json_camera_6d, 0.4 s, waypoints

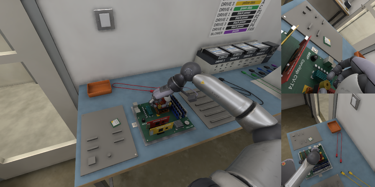R 81 60 557, 1 74 67, -100 -1 2, 10, tips 14 23 91, 15 56 92, 5 36 62, -9 33 55. Base. Head -30 42. Camera 477, 0 -74 -67
{"arm": {"position": [0.081, 0.060, 0.557], "rotation": [-0.018, 0.671, -0.741, -1.000, -0.008, 0.017], "gripper": 0.010, "thumb": [0.014, 0.023, 0.091], "index": [0.015, 0.056, 0.092], "middle": [0.005, 0.036, 0.062], "ring": [-0.009, 0.033, 0.055]}, "base": [0.000, 0.000, 0.000], "head": [-0.525, 0.732]}

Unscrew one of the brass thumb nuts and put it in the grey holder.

{"arm": {"position": [0.083, 0.059, 0.557], "rotation": [-0.352, 0.626, -0.695, -0.936, -0.234, 0.263], "gripper": 0.010, "thumb": [0.014, 0.023, 0.091], "index": [0.014, 0.056, 0.091], "middle": [0.005, 0.037, 0.062], "ring": [-0.009, 0.034, 0.055]}, "base": [0.000, 0.000, 0.000], "head": [-0.527, 0.732]}
